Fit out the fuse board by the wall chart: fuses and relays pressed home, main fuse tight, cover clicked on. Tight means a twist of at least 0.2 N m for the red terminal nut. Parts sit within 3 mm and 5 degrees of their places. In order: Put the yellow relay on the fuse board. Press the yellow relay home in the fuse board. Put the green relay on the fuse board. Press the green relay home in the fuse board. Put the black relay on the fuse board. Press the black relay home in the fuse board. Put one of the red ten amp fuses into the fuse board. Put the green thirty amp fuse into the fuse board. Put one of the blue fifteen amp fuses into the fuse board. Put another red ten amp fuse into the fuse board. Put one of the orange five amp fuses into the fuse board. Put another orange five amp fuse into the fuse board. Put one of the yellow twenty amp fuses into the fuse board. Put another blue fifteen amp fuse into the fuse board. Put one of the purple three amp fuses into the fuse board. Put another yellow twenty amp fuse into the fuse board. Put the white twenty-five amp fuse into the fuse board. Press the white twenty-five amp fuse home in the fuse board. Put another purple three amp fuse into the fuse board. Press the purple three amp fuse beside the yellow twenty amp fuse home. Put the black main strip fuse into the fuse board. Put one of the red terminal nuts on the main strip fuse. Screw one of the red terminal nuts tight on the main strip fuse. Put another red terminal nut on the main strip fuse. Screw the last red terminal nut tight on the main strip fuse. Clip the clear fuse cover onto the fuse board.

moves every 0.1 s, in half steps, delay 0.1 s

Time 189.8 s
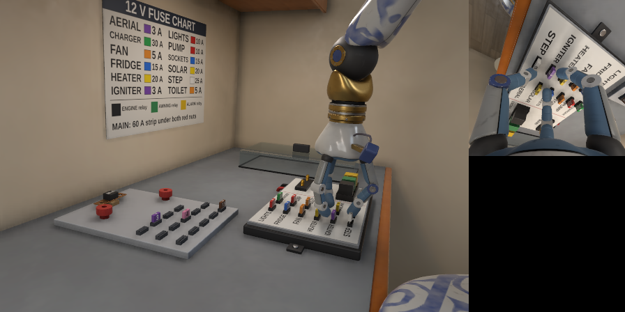C512 R548550394500600501408500540037t500473647i523513647m477514647e577430342

hold
hold
hold
Rt500502498
hold
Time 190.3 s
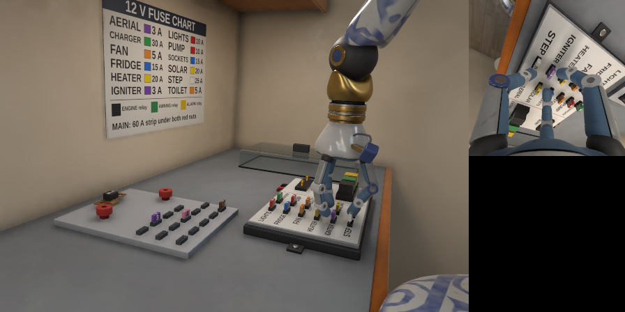C512 R548550394500600501408500540038t500473647i523513647m477514647e577430342

hold
hold
hold
hold
hold
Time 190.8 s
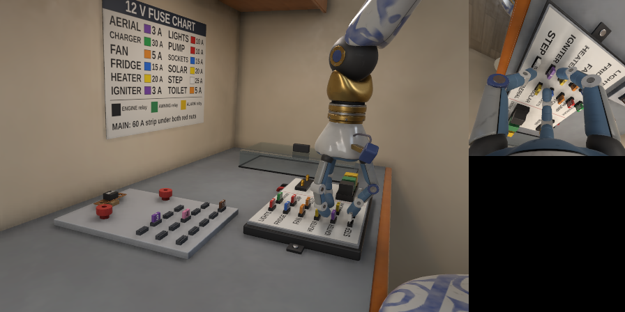C512 R548550394500600501408499540038t500473646i523513647m477514647e577430342

hold
Rt500503500
hold
hold
hold
